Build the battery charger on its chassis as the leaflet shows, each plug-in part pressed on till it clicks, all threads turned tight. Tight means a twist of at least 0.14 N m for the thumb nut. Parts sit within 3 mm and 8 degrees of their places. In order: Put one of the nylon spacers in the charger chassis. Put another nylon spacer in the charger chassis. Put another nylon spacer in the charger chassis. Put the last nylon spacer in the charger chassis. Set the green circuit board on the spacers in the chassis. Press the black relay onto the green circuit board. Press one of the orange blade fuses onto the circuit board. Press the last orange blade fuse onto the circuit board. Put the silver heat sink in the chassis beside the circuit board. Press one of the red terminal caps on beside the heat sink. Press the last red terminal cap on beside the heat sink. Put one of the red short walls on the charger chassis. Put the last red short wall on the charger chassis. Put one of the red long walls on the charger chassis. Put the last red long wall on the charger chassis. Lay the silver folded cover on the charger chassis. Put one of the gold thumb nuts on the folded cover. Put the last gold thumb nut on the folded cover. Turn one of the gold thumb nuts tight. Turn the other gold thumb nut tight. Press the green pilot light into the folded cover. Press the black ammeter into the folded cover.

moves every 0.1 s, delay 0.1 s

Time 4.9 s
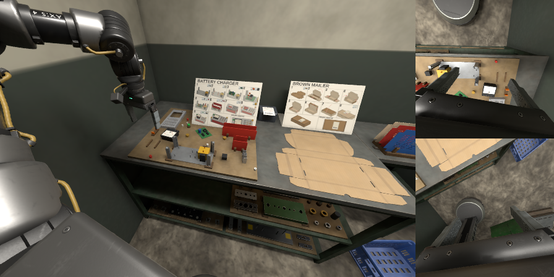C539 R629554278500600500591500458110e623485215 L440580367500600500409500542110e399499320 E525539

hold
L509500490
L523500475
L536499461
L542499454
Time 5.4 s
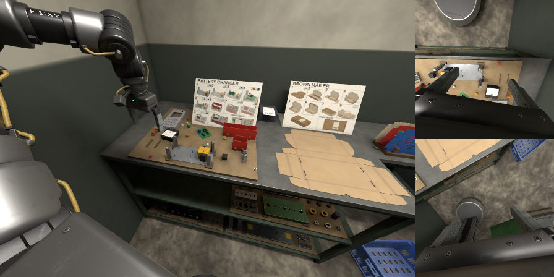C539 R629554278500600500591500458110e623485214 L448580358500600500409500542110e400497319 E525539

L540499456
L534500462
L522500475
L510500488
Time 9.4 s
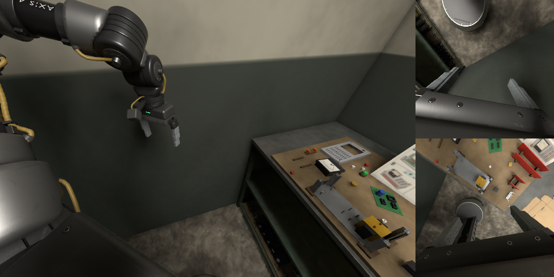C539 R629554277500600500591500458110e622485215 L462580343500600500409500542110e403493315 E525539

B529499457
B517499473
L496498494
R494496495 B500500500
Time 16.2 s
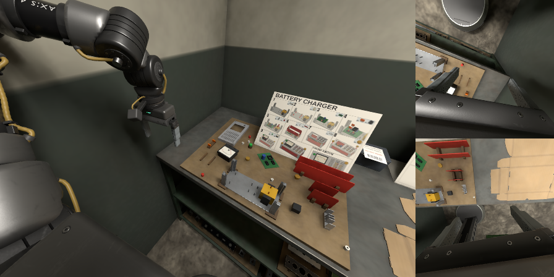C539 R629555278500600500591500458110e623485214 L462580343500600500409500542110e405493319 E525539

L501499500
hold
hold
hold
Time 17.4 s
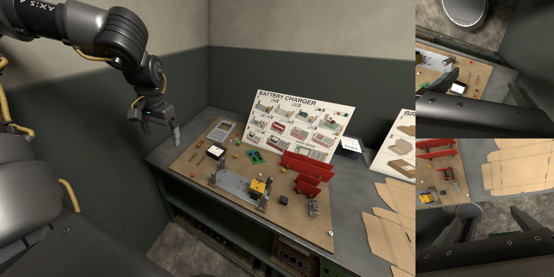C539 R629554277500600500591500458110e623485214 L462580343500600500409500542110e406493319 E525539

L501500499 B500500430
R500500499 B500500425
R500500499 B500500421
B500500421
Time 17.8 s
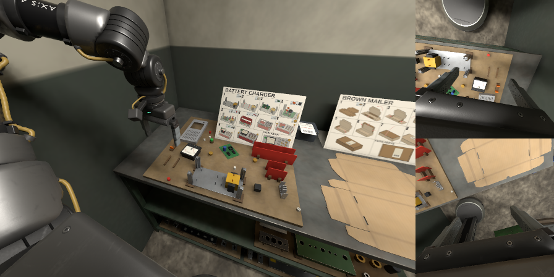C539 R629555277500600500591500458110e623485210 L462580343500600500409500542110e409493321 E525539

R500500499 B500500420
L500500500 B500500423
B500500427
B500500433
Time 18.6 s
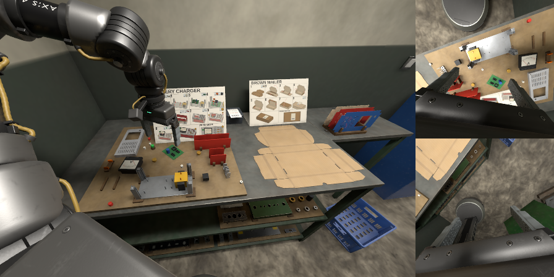C539 R629555277500600500591500458110e623485212 L462580343500600500409500542110e407493320 E525539

B500500478
R499500501 L498500500 B500500489
R498500501 L498500499
hold
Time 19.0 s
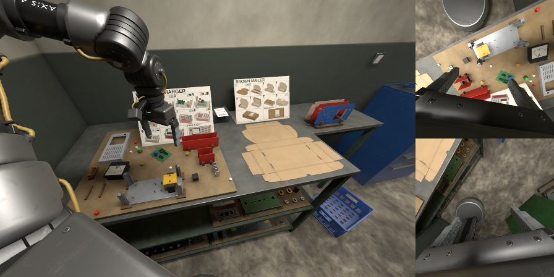C539 R629555278500600500591500458110e623485215 L462580343500600500409500542110e405493319 E525539

L499500500
hold
R501500500
hold
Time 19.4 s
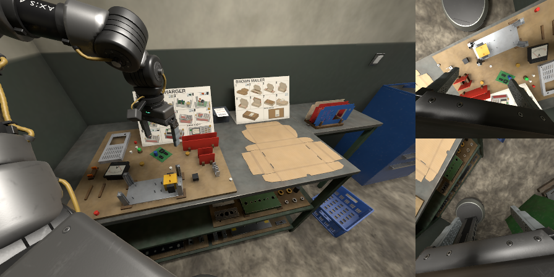C539 R629555278500600500591500458110e623485215 L462580343500600500409500542110e405493319 E525539

hold
hold
hold
L499499500
L497498501500499499500
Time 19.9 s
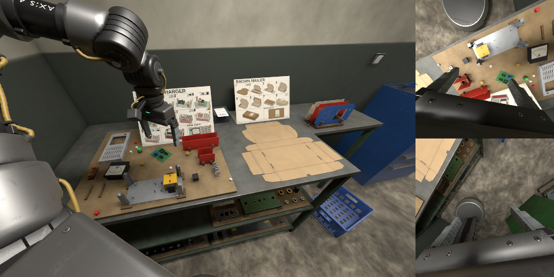C539 R629555278500600500591500458110e623485215 L462580343500600500409500542110e405493319 E525539

L494497502501498498500
L490496503501498498500
L487494503501498497500e484501489
L485493504501497496500e480501486
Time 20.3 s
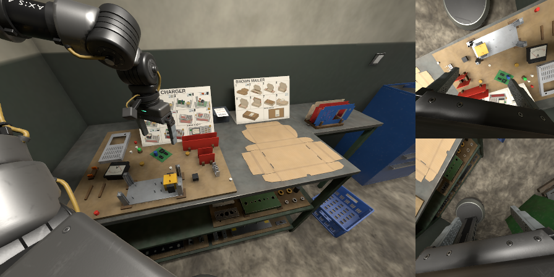C539 R629555278500600500591500458110e623485214 L457578344504600501408503539110e400494316 E525539

L483493504501496495500e477504485
L481493504501496494500e473507484
L479493504501496493500e470510482
L478494503501496492500e468514481
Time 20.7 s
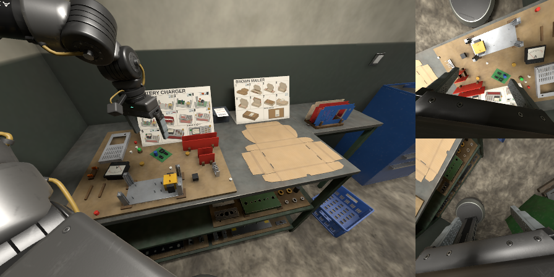C539 R629555278500600500591500458110e623485215 L450575346512599503407510534110e389497309 E525539

L478496502501496490500e466518480
L479497501501497489500e465522480
L481499500500498488500e466526481
L483502499500498487500e468532483
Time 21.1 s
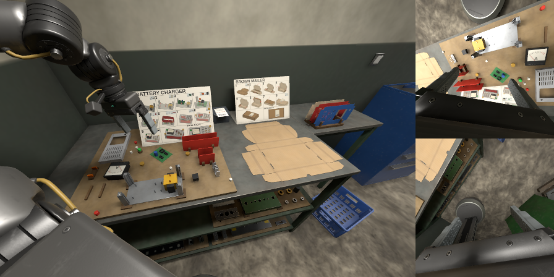C539 R629555278500600500591500458110e623485215 L442574346527596505408524531110e375506301 E525539

L487505499500499487500e469535485
L492507499500501486500e472539489
L497508498500503485500e475543492
L503509498500505484500e478547496
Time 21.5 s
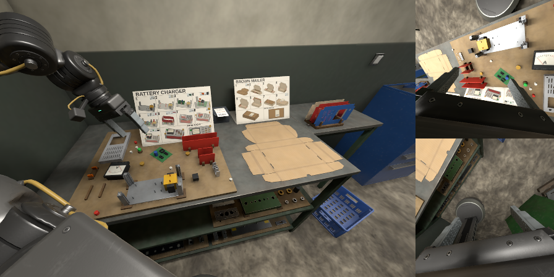C539 R629555278500600500591500458110e623485215 L438577346546589504415542531110e363522296 E525539

L510510498500507483500e484549502
L517510499501509483500e490550508
L523509499501511484500e495549514
L529507498502513484500e501548519
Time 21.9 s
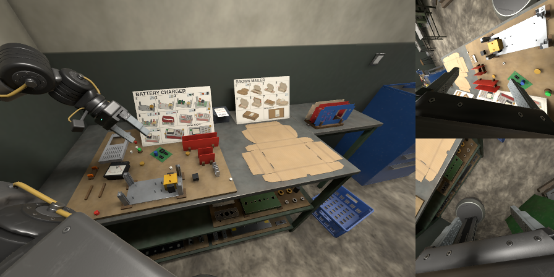C539 R629554278500600500591500458110e623485215 L444580345566575498432560541110e359542299 E525539

L535504497502515485500
L540500496504517486500e514541530
L543498494504518487500e519533533
L546495492505519488500e524527536
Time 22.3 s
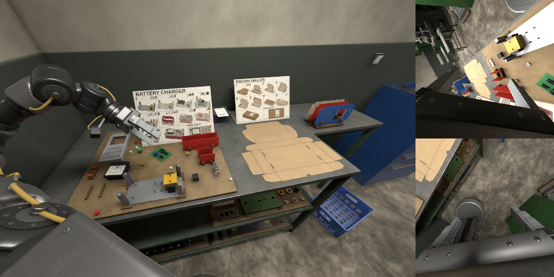C539 R629555278500600500591500458110e623485214 L460581344577561484456570557110e363559310 E525539

L547492490506520489500e528520538
L547489488507521491500e533512538
L546487486508521493500e536504537
L544487484509521494500e537497537
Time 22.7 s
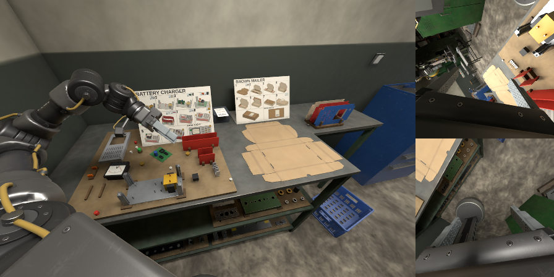C539 R629554278500600500591500458110e623485215 L479577339578554467484567572110e377564326 E525539

L541487482509520496500e537489535
L538486481510519497500e537484532
L535487480511519498500e538479527
L531488480511518499500e537475523
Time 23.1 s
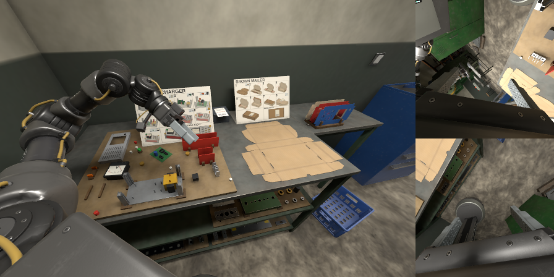C539 R629555278500600500591500458110e623485215 L496572331567557453512555583110e392559339 E525539

Re500500500 L527489480511517501500e536472520
L524491481510516502500e534469516
L520493483510514503500e533470512
L517493486510513503500e528468509
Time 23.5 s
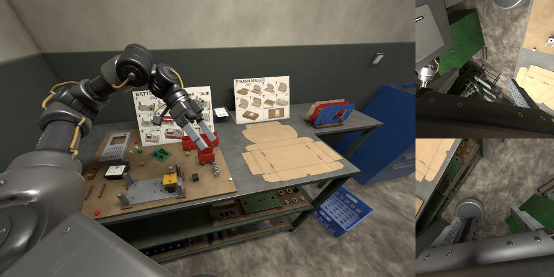C539 R629555278500600500591500458110e623485215 L504568324556565448527545585110e406546346 E525539

L513495487510511503500e524470505
L511496488509510503500e523472503
L510497490508508503500e521475501
L508497493507507503500e518477500
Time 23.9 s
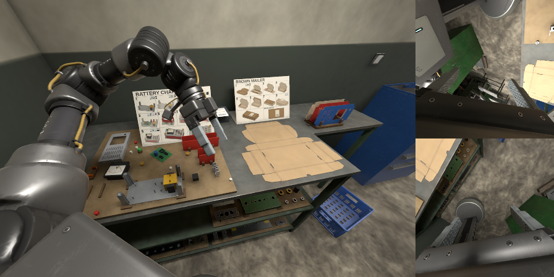C539 R629555278500600500591500458110e623485215 L510567319545574450538534586110e416535348 E525539

L506498494506506502500e514479498
L504498495505505502500
L502499496504503502500
L501500498502502501500
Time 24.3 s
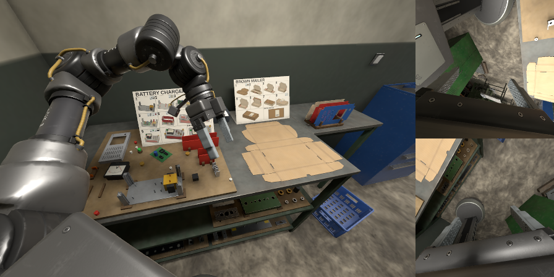C539 R629555278500600500591500458110e623485215 L511566317540579453543530585110e421528347 E525539

hold
L500500500
hold
hold
hold
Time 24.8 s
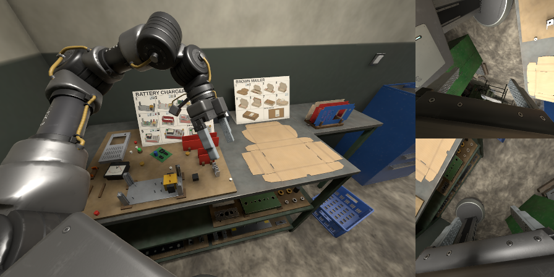C539 R629555278500600500591500458110e623485215 L511566317539579452543530585110e421528347 E525539

L502501501501500501500
L506504505502501502500e509492499
L512508510503503502500e517488499
L518514517504505504500e526485500
L522519524507506505500e537479498
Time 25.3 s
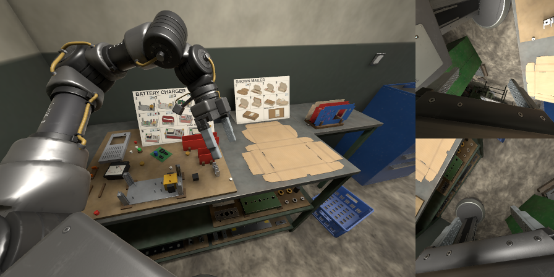C539 R629554278500600500591500458110e623485215 L515568320536581453545529585110e428524347 E525539

L523524531510506507500e543475495
L520526539513507508500e547473491
L516525547515507510500e551472487
L510521553518506510500e551470482
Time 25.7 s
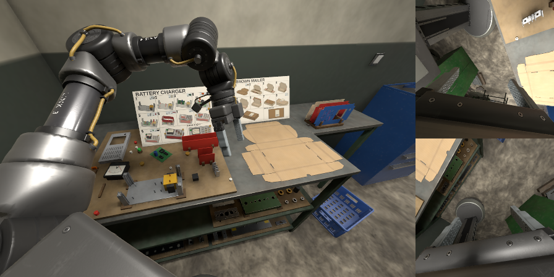C539 R629555278500600500591500458110e623485215 L524579336521591464551521583110e446514344 E525539

L504513556520506510500e547472479
L499505556520506510500e543476478
L496497551519505510500e537480479
L494492543517504508500e529484482
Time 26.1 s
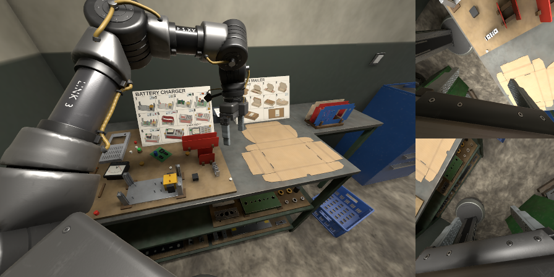C539 R629555278500600500591500458110e623485215 L524582355508598485556509583110e464504336 E525539

L495491532513504506500e520489486
L496493519508502503500e511493491
hold
L499499502
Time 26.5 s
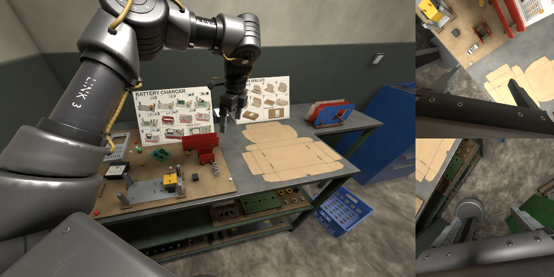C539 R629555278500600500591500458110e623485215 L523579366500600499559500581110e469501332 E525539

hold
hold
hold
B500500502
B500500508
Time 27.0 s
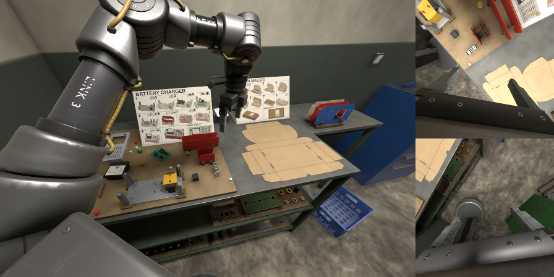C539 R629555278500600500591500458110e623485215 L523579366500600500559500581110e469501332 E525539

B500500517
B500500527
L498500501 B500500535
R498499502 B500500542
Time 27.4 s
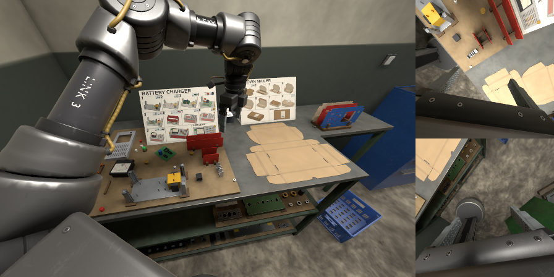C539 R629555278500600500591500458110e623485217 L523579366500600500558500581110e467501332 E525539

L498500500 B500500549
B500500556
R499500500 L499500500 B500500563
B500500568
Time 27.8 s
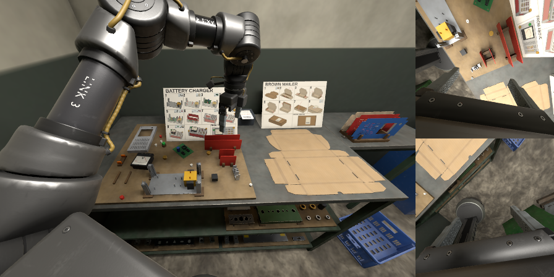C539 R629555278500600500591500458110e623485218 L522579366500600500558500581110e465501331 E525539

R499500501 L498500501 B500500573
B500500576
B500500579
B500500582
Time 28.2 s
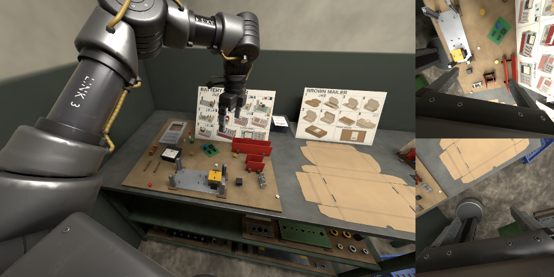C539 R629555278500600500591500458110e623485219 L522579367501600500558500581110e465501331 E525539

B500500583
B500500584
B500500583
B500500581
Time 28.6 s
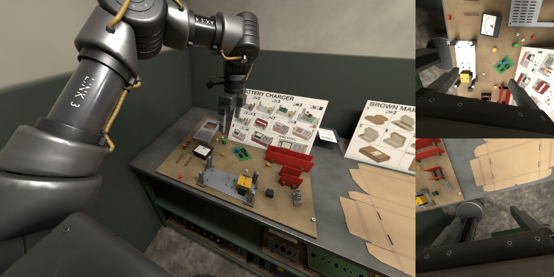C539 R629555278500600500591500458110e623485219 L522579367501600500558500581110e465501331 E525539

B500500579
B500500575
B500500570
B500500565
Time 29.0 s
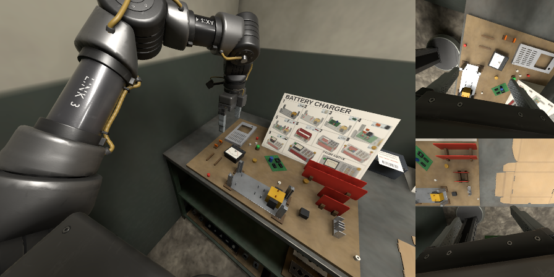C539 R629555278500600500591500458110e623485218 L522579367501600500558500581110e465501331 E525539

B500500561
B500500553
L501500499 B500500546
B500500539
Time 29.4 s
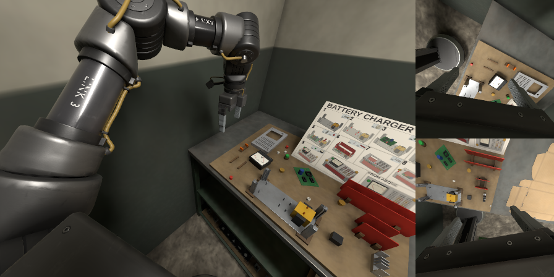C539 R629555278500600500591500458110e623485217 L522579367501600500558500581110e467501331 E525539

R501500498 B500500531
B500500522
L501499499 B500500514
R501500498 L502499499
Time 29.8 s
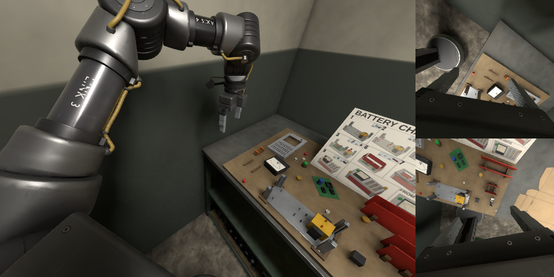C539 R629555278500600500591500458110e623485215 L523579366501600500558500581110e468501332 E525539

B506500491
L501500499500500501500 B517500473
L503501501 B528499455
R505503503 B536498443
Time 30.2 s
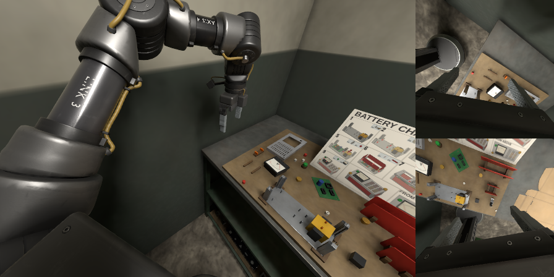C539 R629554278501600500591500458110e624485215 L523579367500600500559500581110e471501333 E525539

B541498438
L503500500500501500500 B541498438
R499499498 B537498443
L498498497 B530499452
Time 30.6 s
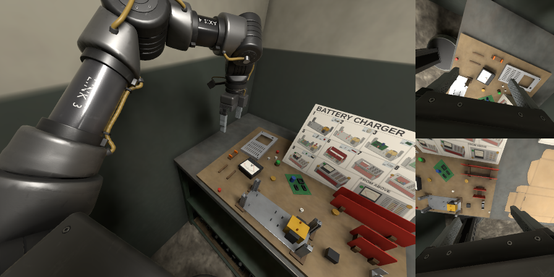C539 R629555277500600500591500458110e623485212 L523580366500600499559501581110e473501333 E525539

B519499471
R497499499 B508500487
R496498500 L495498498
hold
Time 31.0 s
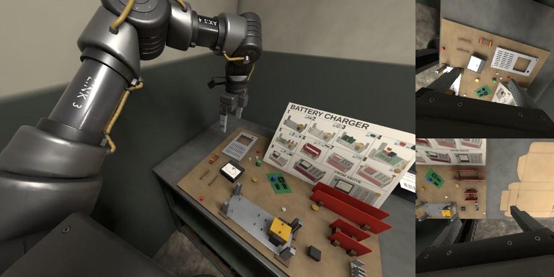C539 R629555277500600500591500458110e622485214 L523580366500600500559501581110e468501331 E525539

hold
L501501501500499500500
hold
hold
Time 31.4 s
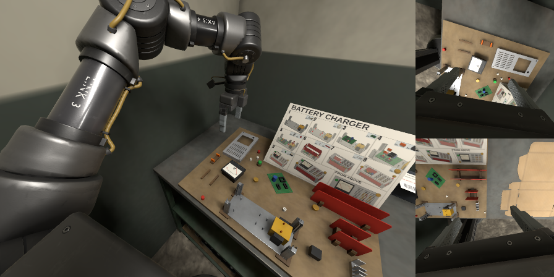C539 R629555278500600500591500458110e623485215 L523579366500600500559500581110e469501332 E525539

hold
hold
hold
hold
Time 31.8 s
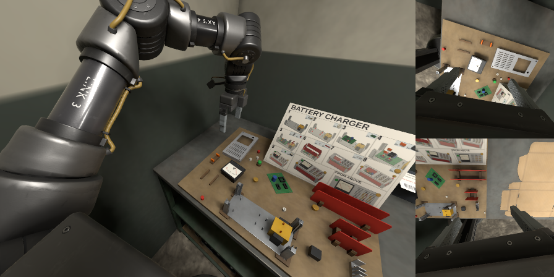C539 R629554278500600500591500458110e623485215 L523579366500600500558500581110e469501332 E525539

E497501
E479509
E449523
E417537
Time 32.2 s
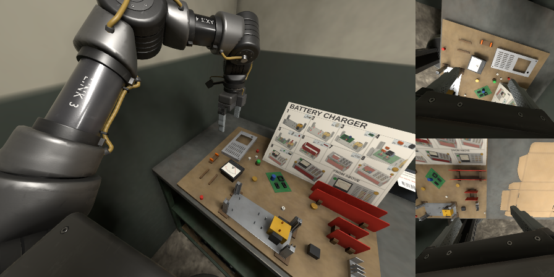C540 R627554284500600500593500462110e623485220 L517579367500600500555500584110e464500330 E522540

E395546
E392548
E407541
E440526
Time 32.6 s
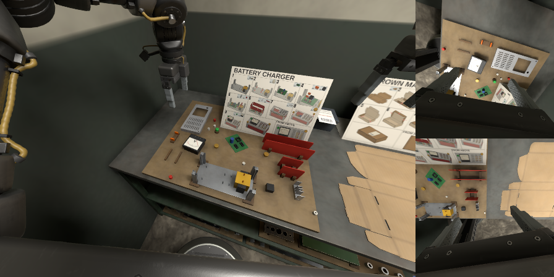C552 R587550337500600500600500508110e613480279 L451575362500600500511500599110e422496305 E495552

hold
hold
hold
hold
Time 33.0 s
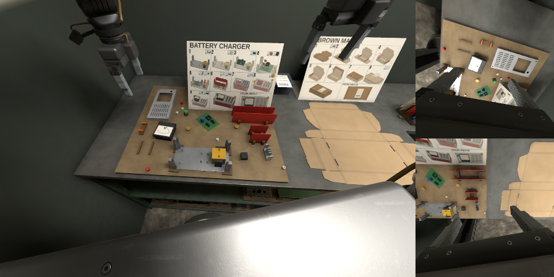C554 R576549346500600500598500519110e608480292 L438574356500600500500500600110e414495297 E489555

hold
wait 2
B500500493
B500500482
B500500477
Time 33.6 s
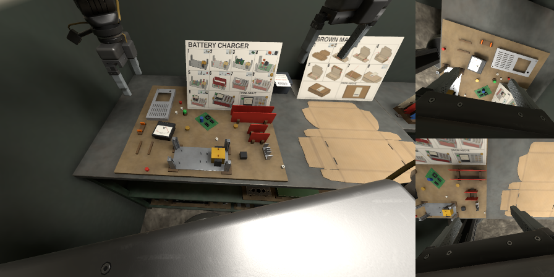C554 R576549346500600500598500519110e609480291 L438574356500600500500500600110e416495298 E489555

B500500484
hold
hold
hold
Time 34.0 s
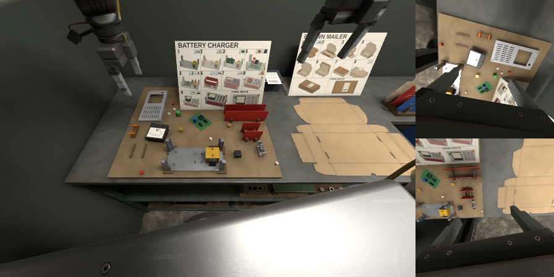C554 R575549346500600500598500519110e607480292 L438574356500600500500500600110e414495297 E489555

hold
hold
hold
hold
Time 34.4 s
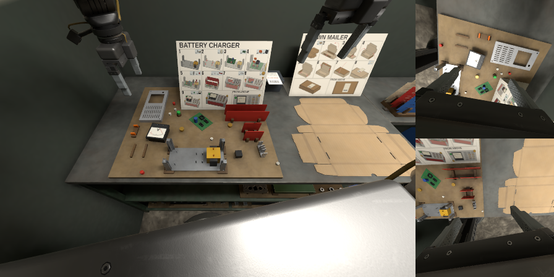C554 R576549346500600500598500519110e608480292 L438574356500600500500500600110e414495297 E489555

R500499500
R502498500501501500500
R506497500502501501500
R511496499503502502500
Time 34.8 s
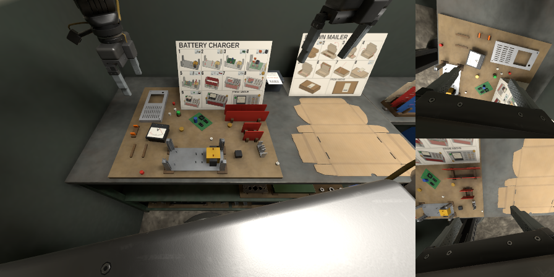C554 R577548346500600501598500518110e609480291 L438574356500600500500500600110e415495297 E489555

R514494499504502503500e513500486
R517494498504503503500e514500483
R518493498505503503500e517502481
R520493498506504503500e520505480
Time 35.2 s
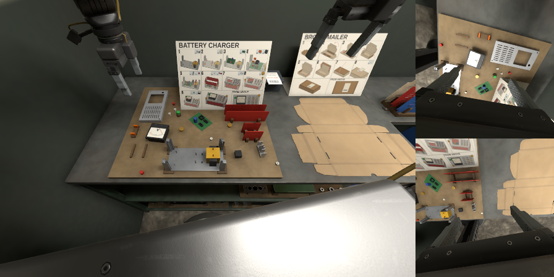C554 R583546346495600507599504515110e615480284 L438574356500600500500500600110e414495297 E489555

R523493498507504504500e523507477
R525494497507505506500e525509475
R526495496507505506500e526512474
R525496495508504507500e527515473
